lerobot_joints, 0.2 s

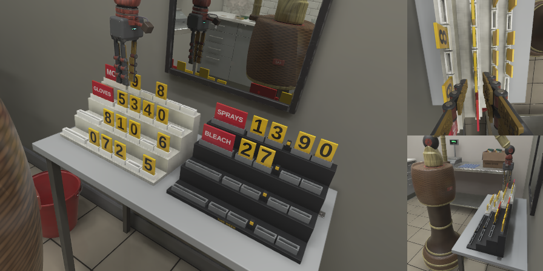R joints -33 36 32 72 0 39 -72, 585 364 972, 1 1 -100, -96 -27 -1, 30. Torso joints 389. Base. Camera 131 -399 1272, 65 58 -49, 71 -69 13
{"j1.pos": -33.1, "j2.pos": 36.5, "j3.pos": 31.6, "j4.pos": 72.1, "j5.pos": 0.2, "j6.pos": 38.8, "j7.pos": -72.5, "grip.pos": 23, "t1.pos": 388.7, "forward.pos": 0.0, "left.pos": 0.0, "turn_left.pos": 0.0}

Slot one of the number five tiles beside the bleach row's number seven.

{"j1.pos": -34.3, "j2.pos": 38.1, "j3.pos": 31.6, "j4.pos": 71.0, "j5.pos": 0.8, "j6.pos": 38.0, "j7.pos": -71.7, "grip.pos": 23, "t1.pos": 388.7, "forward.pos": 0.0, "left.pos": 0.1, "turn_left.pos": 0.0}
